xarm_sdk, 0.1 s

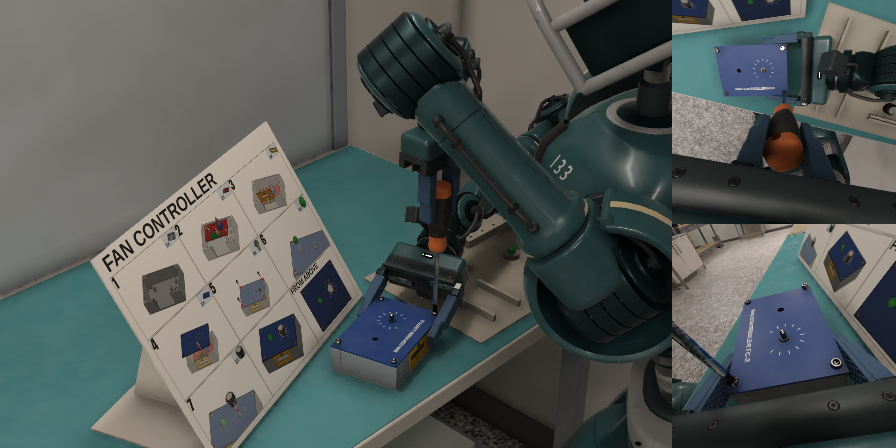R 334 -33 879, 22 89 -39, 97 -24 0, 100. L 286 -54 1059, 1 2 -100, -48 -87 -3, 33. Base. Camera 42 1240 1783, 25 -83 -49, -96 -27 -2
right.set_servo_cartesian([333.5, -33.5, 879.2, -179.9, -66.8, 76.0])
right.set_gripper_position(773)
left.set_servo_cartesian([286.3, -53.7, 1059.3, -178.4, 0.0, -29.0])
left.set_gripper_position(253)
base.move(0.0, 0.0, 0.0)

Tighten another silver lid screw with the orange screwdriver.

right.set_servo_cartesian([333.3, -33.3, 879.5, -179.9, -66.8, 76.1])
right.set_gripper_position(696)
left.set_servo_cartesian([286.5, -54.8, 1057.3, -179.3, -0.7, -58.5])
left.set_gripper_position(0)
base.move(-0.2, 0.0, 0.0)
